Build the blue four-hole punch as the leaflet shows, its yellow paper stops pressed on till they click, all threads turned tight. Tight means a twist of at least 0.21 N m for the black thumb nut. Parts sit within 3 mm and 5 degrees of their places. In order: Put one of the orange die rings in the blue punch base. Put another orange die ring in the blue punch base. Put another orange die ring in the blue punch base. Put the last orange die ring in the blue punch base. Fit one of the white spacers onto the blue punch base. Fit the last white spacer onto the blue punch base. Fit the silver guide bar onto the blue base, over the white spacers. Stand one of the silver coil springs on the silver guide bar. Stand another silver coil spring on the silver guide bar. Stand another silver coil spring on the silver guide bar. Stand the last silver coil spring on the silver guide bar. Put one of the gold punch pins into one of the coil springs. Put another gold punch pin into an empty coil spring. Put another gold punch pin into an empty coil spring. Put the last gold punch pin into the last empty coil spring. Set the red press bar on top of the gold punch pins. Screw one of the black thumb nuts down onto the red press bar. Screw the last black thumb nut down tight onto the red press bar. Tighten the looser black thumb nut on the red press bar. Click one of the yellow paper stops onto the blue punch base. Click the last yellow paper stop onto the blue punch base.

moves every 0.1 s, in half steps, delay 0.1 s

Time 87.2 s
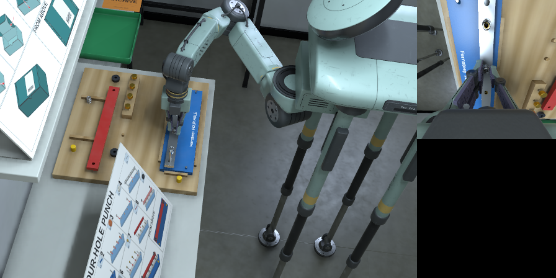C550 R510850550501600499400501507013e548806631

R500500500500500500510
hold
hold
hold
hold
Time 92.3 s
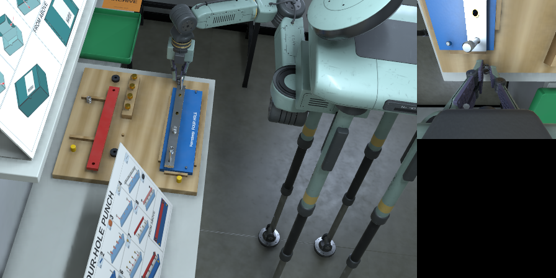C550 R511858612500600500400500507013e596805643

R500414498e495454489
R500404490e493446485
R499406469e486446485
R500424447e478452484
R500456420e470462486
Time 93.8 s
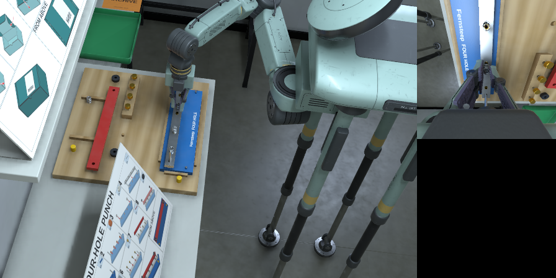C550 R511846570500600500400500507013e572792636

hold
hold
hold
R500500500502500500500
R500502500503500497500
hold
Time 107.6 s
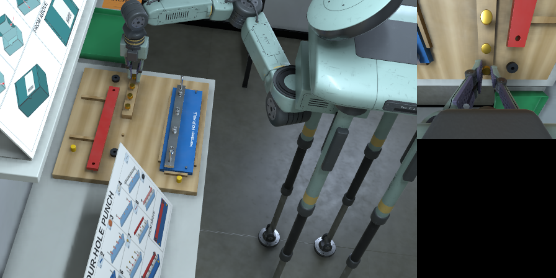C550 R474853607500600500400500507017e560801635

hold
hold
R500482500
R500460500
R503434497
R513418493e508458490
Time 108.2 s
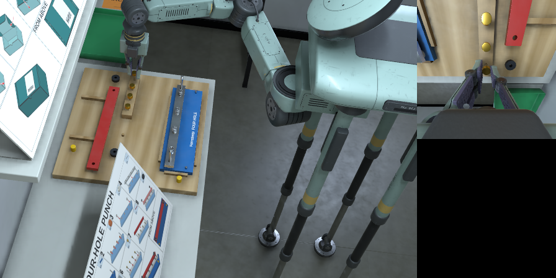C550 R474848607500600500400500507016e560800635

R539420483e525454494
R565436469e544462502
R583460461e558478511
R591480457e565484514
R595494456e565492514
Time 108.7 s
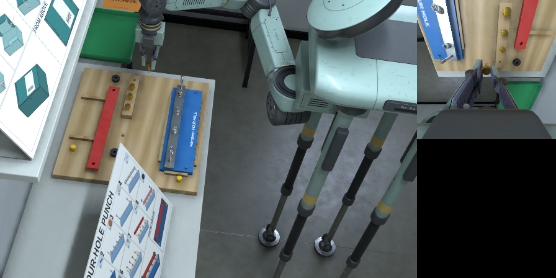C550 R489832600499600501400499507016e568790635

R598502453e564496512
R591508457e559500509
R578514462e551504507
R552518474
R526520488
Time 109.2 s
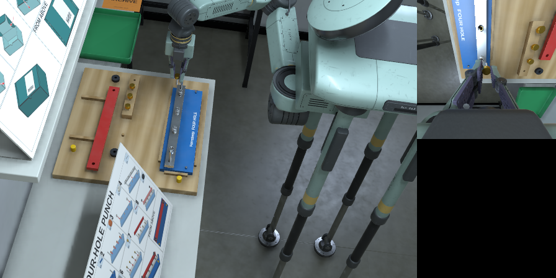C550 R511833589499600501400499507016e584789637

R507514496
hold
hold
hold
R499520506
R500538510
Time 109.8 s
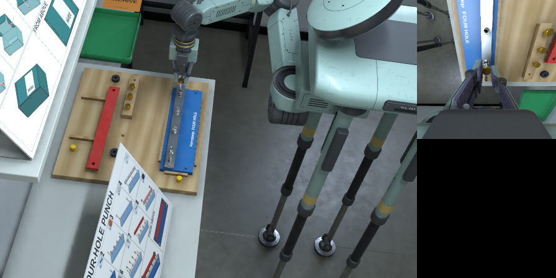C550 R513835588500600500400500507016e586791638

R500540508e506516507
R501530504
R500516502
hold
R500500498
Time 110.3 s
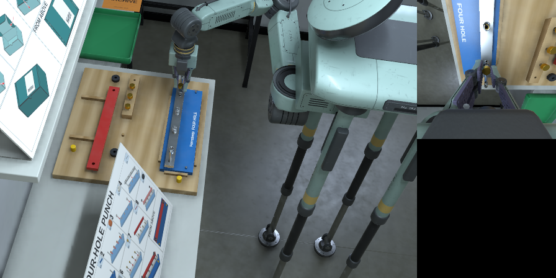C550 R513843590500600500400500507016e587794640

hold
hold
hold
R500504500
R500510500
hold
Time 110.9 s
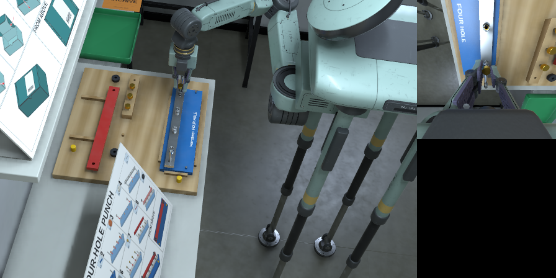C550 R513843590500600500400500507016e587794640

hold
hold
R500508500
R500516500
R500514500
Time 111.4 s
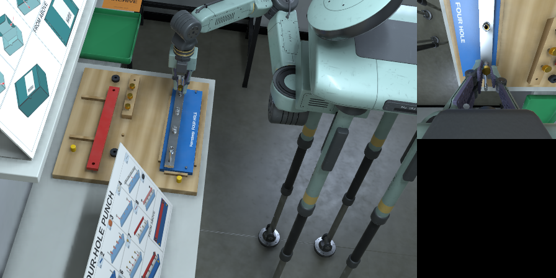C550 R513846589500600500400500507016e587795640

hold
hold
R500500500500500500510
hold
hold
hold
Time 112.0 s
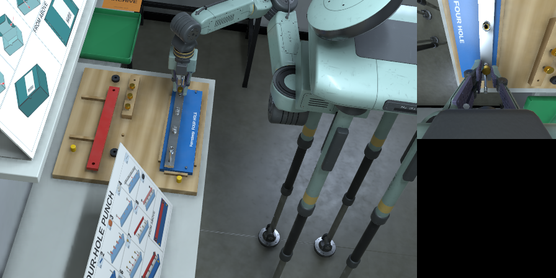C550 R513847589500600500400500507022e587796640

hold
hold
R500474500
R498450500500500500504e500474492
R488440503e491468488
R472450504e475474487
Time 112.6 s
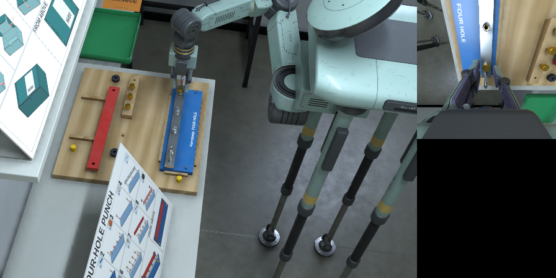C550 R512842590500600500400500507027e587794639

R441470509e450482487
R413488514e429490485
R399500517e418496482
R399504515e417502480
R399508515e419506477
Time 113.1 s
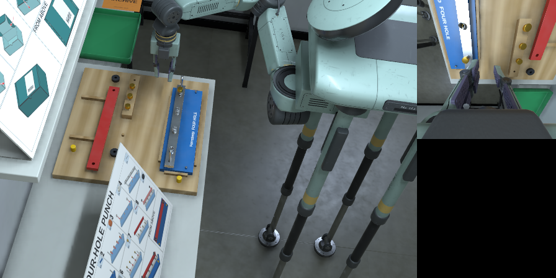C550 R496835592501600500400501507030e573790636

R403516516e425512478
R423534513e443518484
R449548510e463522492
R474542504
R490530502
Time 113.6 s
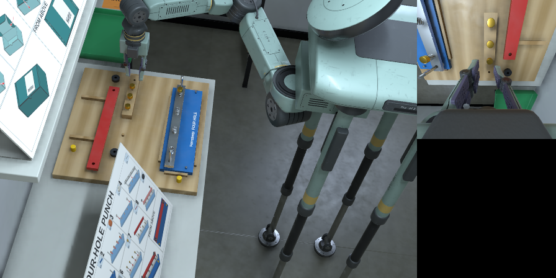C550 R475841595501600500400501507030e556793631

R500516500
hold
R500500500
hold
R500504500
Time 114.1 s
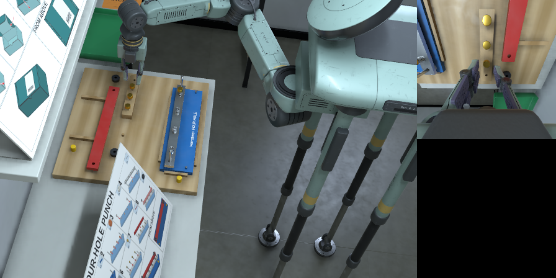C550 R474845596500600500400500507030e556795631

R500522500
R500540502
R500542502
R502530500
R502516500
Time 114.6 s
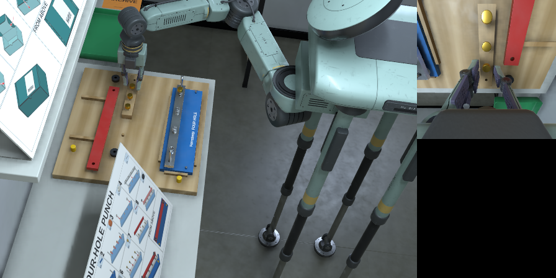C550 R474852596500600500400500507030e556799633

R500506500
hold
R500498500500500500479
R500500500e500492498
hold
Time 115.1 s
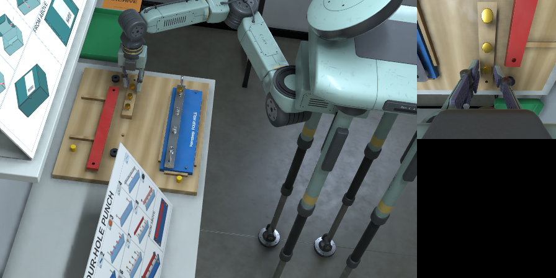C550 R474853596500600500400500507030e556800633

R500502500
hold
hold
hold
hold
R500482500
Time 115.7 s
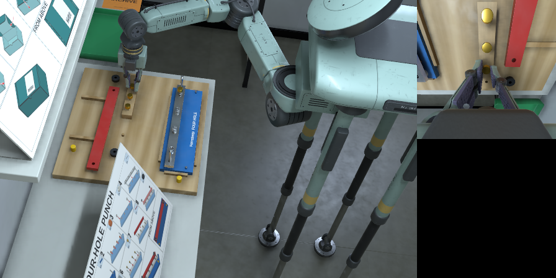C550 R474853596500600500400500507016e556799633

R500458500
R505430495e502466489
R516416488e509454488
R540420470
R566436454
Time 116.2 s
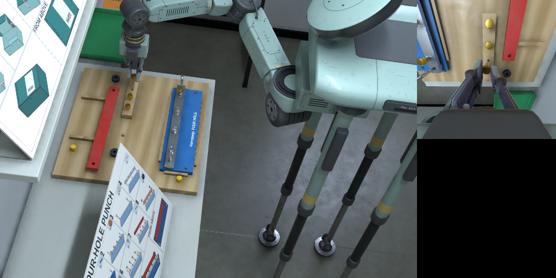C550 R476838594500600500400500507016e557793631

R579462443e542472505
R586482437e543478507
R590496435e541484507
R591502432e539488508
R586508437e532490505
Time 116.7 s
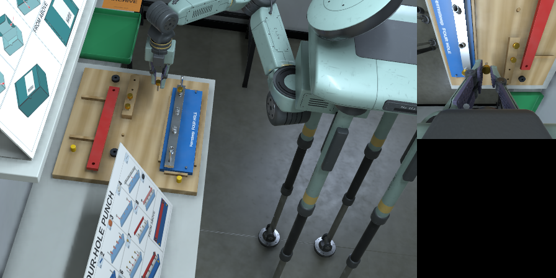C550 R495831580499600501400499507016e567786632

R577514444e526494504
R551518464
R525520482
R507514494
hold
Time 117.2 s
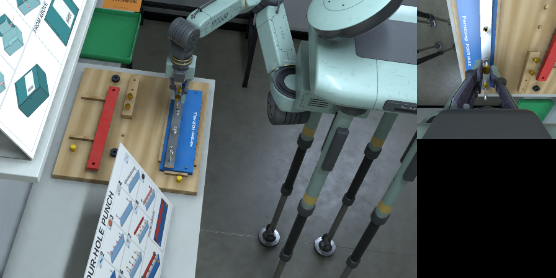C550 R511834569500600500400500507016e573785633

hold
R501520506
R502538510
R502542510e506516509
R501532504e503508503
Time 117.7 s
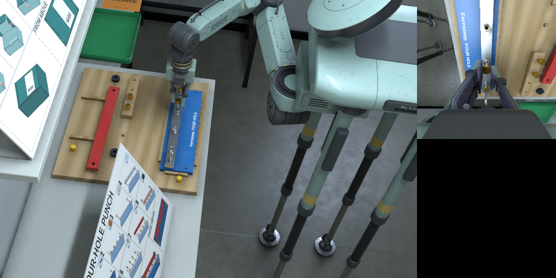C550 R511840570500600500400500507016e573787635

R500516500
hold
hold
R500504500
R500508500
R500508500
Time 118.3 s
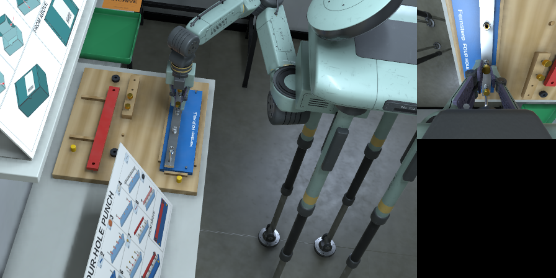C550 R511843570500600500400500507016e574789635

hold
hold
hold
R500508500
R500516500
hold
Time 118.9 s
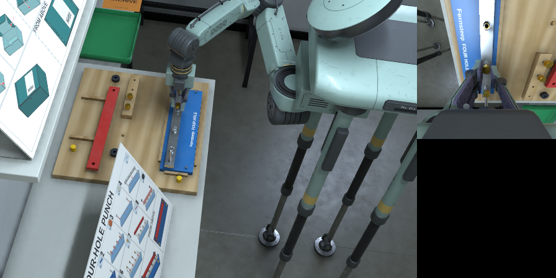C550 R511845570500600500400500507016e574789636

R500504500
hold
hold
R500500500500500500510
hold
hold
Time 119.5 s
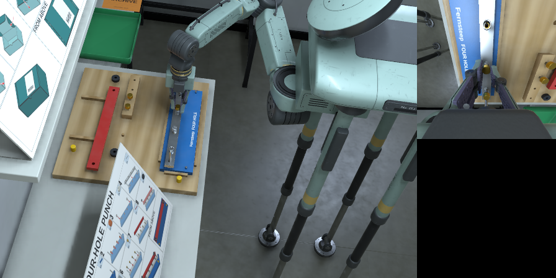C550 R511847570500600500400500507016e573790636

hold
hold
hold
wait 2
R494480501
R485460505500500500505
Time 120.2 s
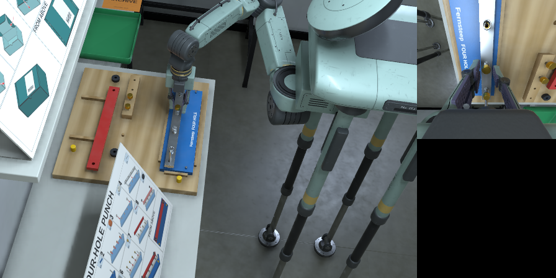C550 R511847570500600500400500507026e573790636

R455458516e481484488
R425472529e464490486
R406486536e449498483
R400496537e443506482
R398502537e440510481
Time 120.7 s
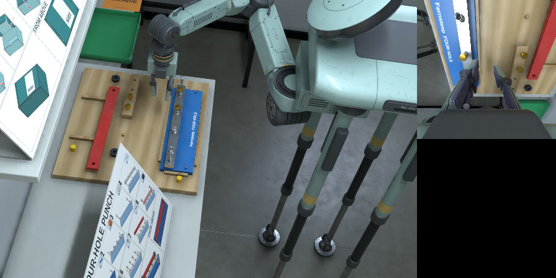C550 R495839576501600500400501507031e566788633

R400506537e440512481
R411516532e447514481
R432524526e460516486
R462528515
R485524505
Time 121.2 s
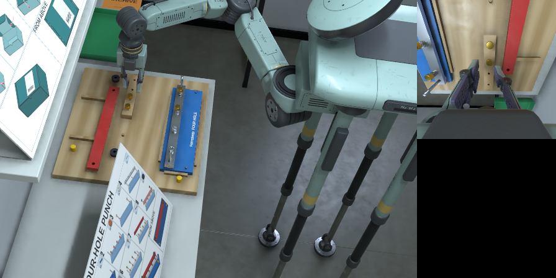C550 R473842584501600500400501507031e552791628

R498516500
hold
hold
hold
R500522500
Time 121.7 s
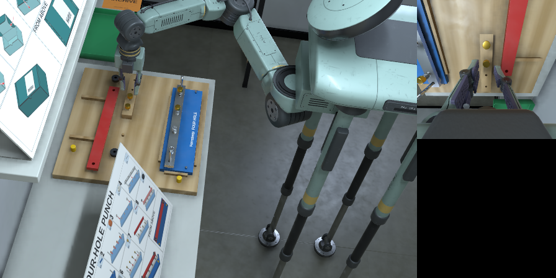C550 R473845584500600500400500507031e551793628

R500542500
R500544502
R502530502e501510504
R502514500e502500502
hold
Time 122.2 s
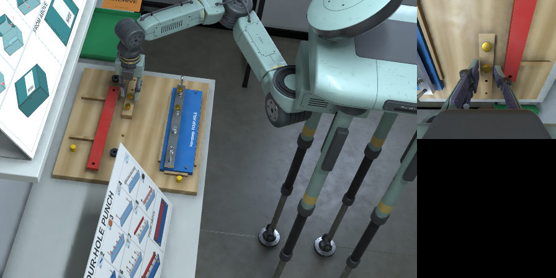C550 R473853585500600500400500507031e551797630

hold
R500500500500500500479
R500502500
hold
hold
hold
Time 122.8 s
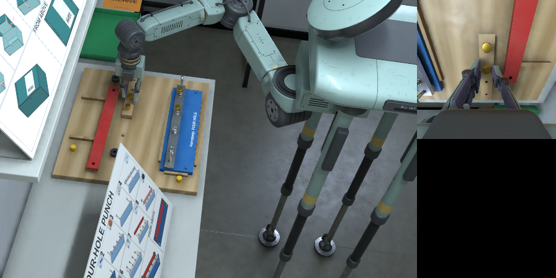C550 R473853584500600500400500507024e551797630

hold
hold
hold
R500478500
R502454500
R508426492e506464488
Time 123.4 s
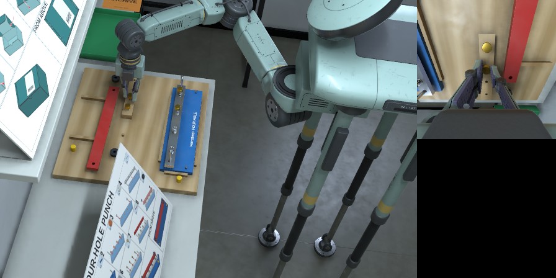C550 R473852584500600500400500507016e551796630

R520412481e509452486
R542420458e516454488
R564440436e523460493
R577468425e520476499
R584486417e505504505
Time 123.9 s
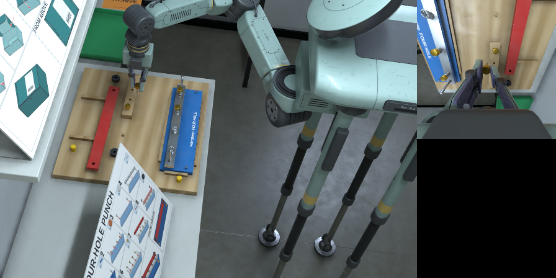C550 R481833576499600500400499507016e555786627

R587498415e497512505
R586504417e498500498
R581508422e496490493
R574512428e478514495
R549518452e473528500
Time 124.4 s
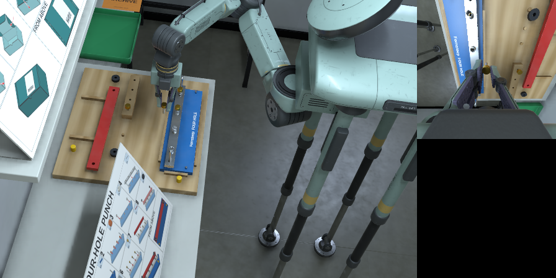C550 R503832555499600501400499507016e556785627

R525522476
R508514492
hold
hold
hold
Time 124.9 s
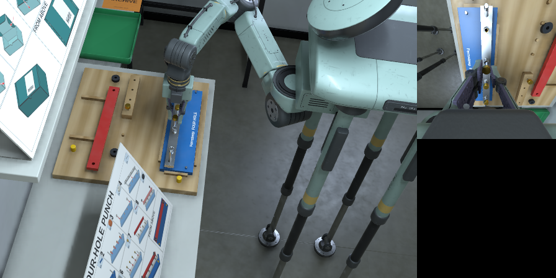C550 R510835549500600500400500507016e552788627

R501520506
R502538510
R502540510
R501530504
R500518500
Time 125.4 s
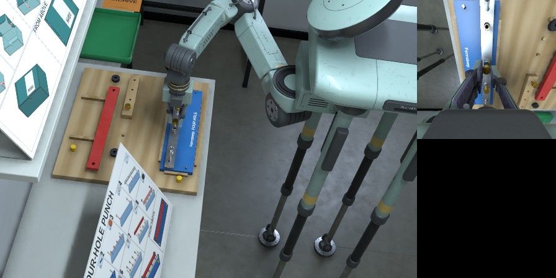C550 R510842550500600500400500507016e553792629

hold
hold
hold
R500504500e502496500
R500508500e502496500
hold
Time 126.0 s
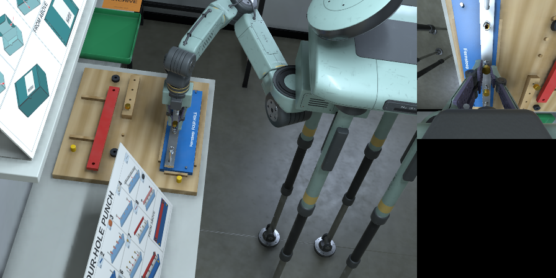C550 R510843550500600500400500507016e553793629

R500502500
hold
hold
R500510500
R500516500
R500514500
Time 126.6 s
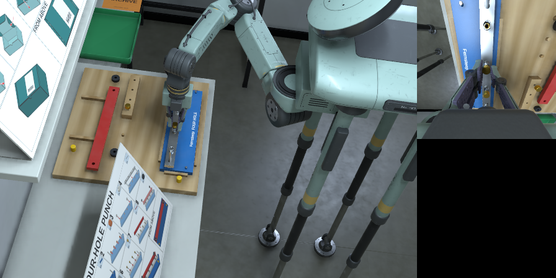C550 R510846550500600500400500507016e553793629

hold
hold
hold
R500500500500500500510
hold
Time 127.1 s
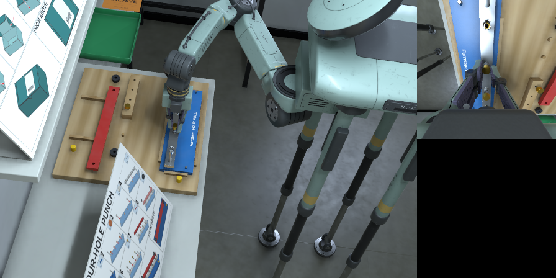C550 R510847550500600500400500507016e553794629

hold
hold
hold
hold
R495478503
R484458510500500500505
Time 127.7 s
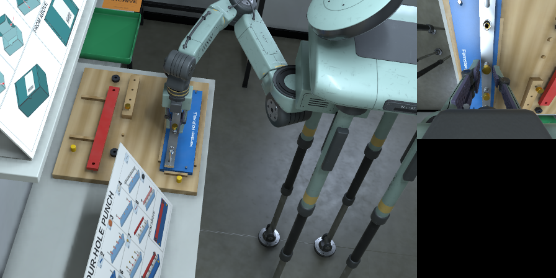C550 R510847550500600500400500507026e552794629

R453458529e501490496
R426474545e495500497
R408488556e487508495
R403496559e478512493
R404502557e473512490
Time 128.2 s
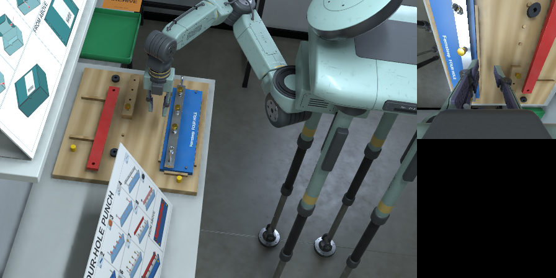C550 R496839559500600500400500507031e551793628

R406504556e473512488
R415514552e473516488
R430522543e475518489
R458528524e485516495
R483526508
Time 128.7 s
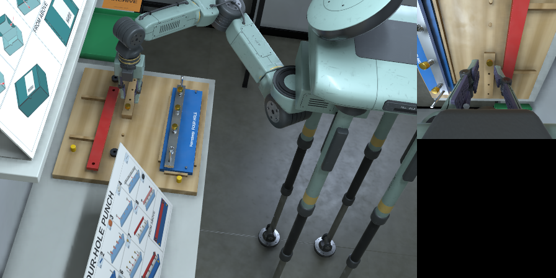C550 R473842573501600500400501507031e544797626

R498518500
hold
hold
hold
R500522500
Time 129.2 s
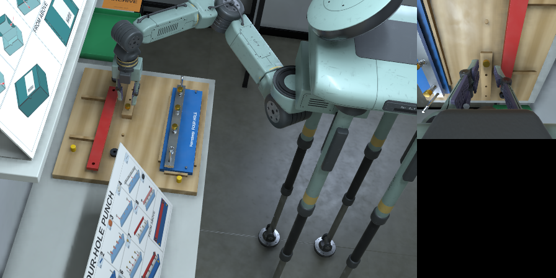C550 R472845573500600500400500507031e544799626

R500542500
R500544500
R502530500
R502514500
R500504502
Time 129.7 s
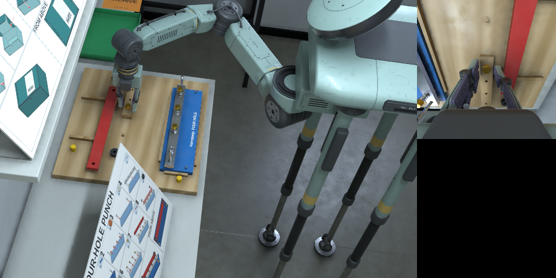C550 R472853573500600500400500507031e544803627

hold
R500502500500500500479
Re502492500
hold
hold
hold
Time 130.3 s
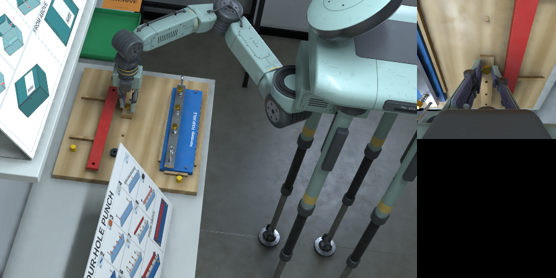C550 R472853573500600500400500507017e544803627

hold
hold
hold
R500482500500500500490
R500458500
R505430493
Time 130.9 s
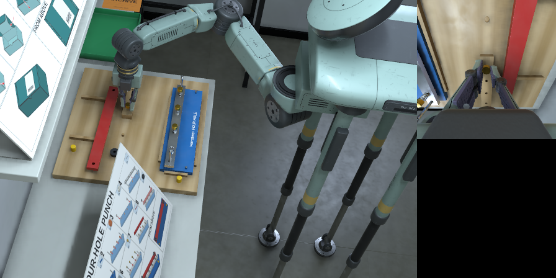C550 R472852573500600500400500507016e544802627

R513418483e499460486
R532424460e503454485
R550440440e503458485
R563462424e501468487
R567478415e497474486
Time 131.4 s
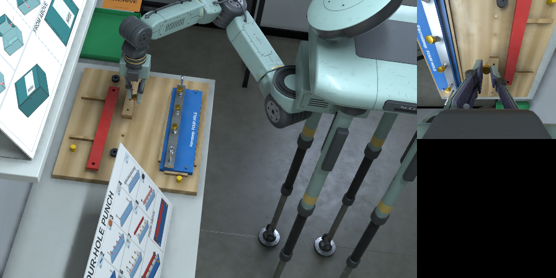C550 R480833564499600500400499507016e545793624

R569492415e492478483
R570498412e490480482
R572502412e485480477
R569504415e482478473
R564508420e467498473
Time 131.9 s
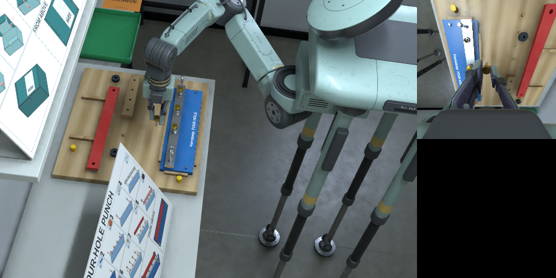C550 R498831541499600501400499507016e543786619

R557512428e457516473
R537518455e467520483
R519520477
R506514492
hold
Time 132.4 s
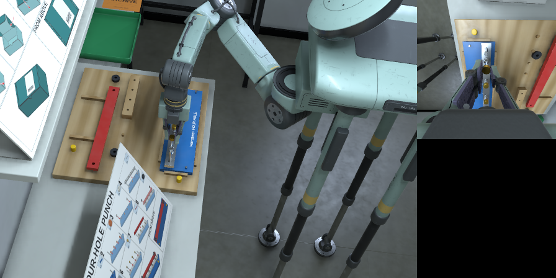C550 R508835529500600500400500507016e535787614

hold
hold
R499518506
R501538512
R502542510
R501530504
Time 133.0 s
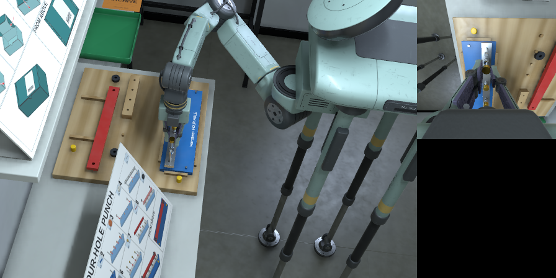C550 R508838529500600500400500507016e535790615

R500514500
R500504500
hold
hold
R500506500
R500510500
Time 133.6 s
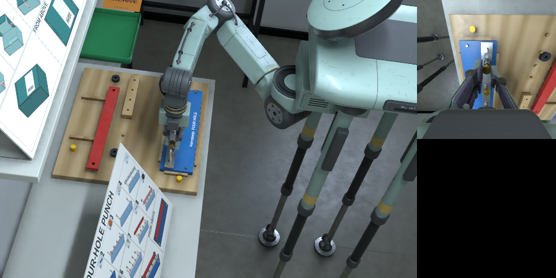C550 R509843530500600500400500507016e535792616

R500508500
hold
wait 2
R500508500e502496500
R500516500
R500514500
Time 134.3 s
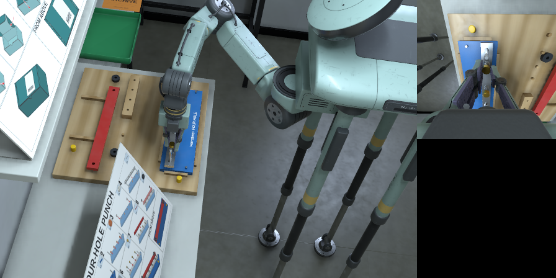C550 R509845530500600500400500507016e535792616

hold
hold
R500500500500500500510
hold
hold
